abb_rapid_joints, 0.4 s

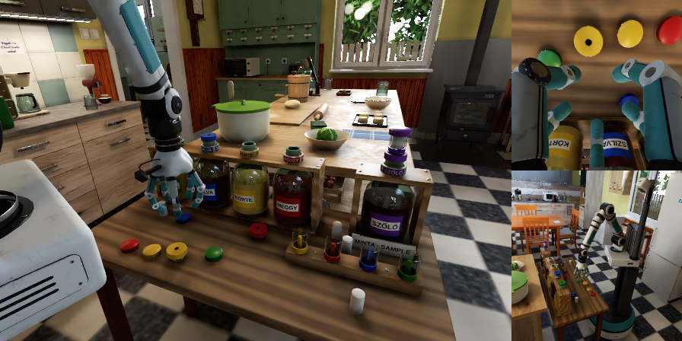R joints -29 27 127 0 26 -28, 417 196 138, 0 0 -100, 55 83 0, 68, tips 0 -42 146, 40 -13 147, 25 34 147, -24 34 146, -40 -13 146. Torso joints 693. Base. Camera 117 -390 491, 65 65 -40, 69 -72 -3
MoveAbsJ [-28.6,26.9,127.4,0.1,25.6,-27.8], vmax, fine, tool0;
g_MoveTo 68.1;
Set_thumb [0.0,-42.3,146.1];
Set_index [40.0,-12.9,146.6];
Set_middle [24.5,34.0,146.6];
Set_ring [-24.4,34.1,146.5];
Set_little [-40.1,-13.2,146.4];
Set_torso [693.3];
Set_base [0.0,0.0,0.0];

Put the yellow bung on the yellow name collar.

MoveAbsJ [-27.8,31.8,133.7,0.1,14.4,-28.6], vmax, fine, tool0;
g_MoveTo 68.6;
Set_thumb [0.0,-42.4,146.1];
Set_index [39.3,-13.0,146.3];
Set_middle [24.4,33.7,146.3];
Set_ring [-24.1,34.0,146.1];
Set_little [-39.7,-13.3,146.7];
Set_base [0.0,-0.1,0.0];
